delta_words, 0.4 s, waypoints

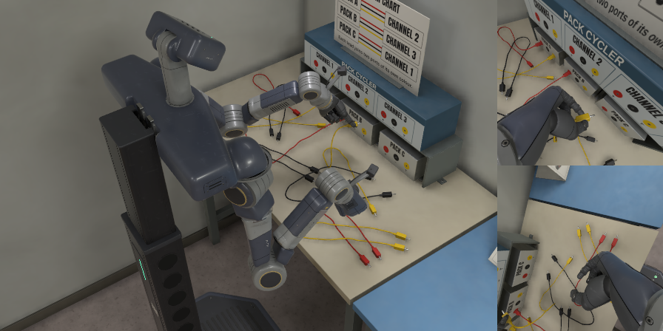R 220 1238 1182, 6 43 90, 47 78 -41, 13, tips 16 27 124, 15 67 125, 7 43 74, -10 40 66, -22 39 59. L 252 1240 1484, 64 71 -31, 4 -43 -90, 1, tips 16 -36 124, 16 -59 125, 6 -45 63, -10 -41 57, -22 -41 51. Base. Camera 2266, -4 69 72, 100 6 0

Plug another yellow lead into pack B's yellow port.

R right 0 tipaway 0 open 1t501501500i499500500m500500499r500500500l500500499 L down 96 away 59 tipnear 6 ccw 22 close 1t502482493i503517493m500500500r500499499l501501501 B500499500
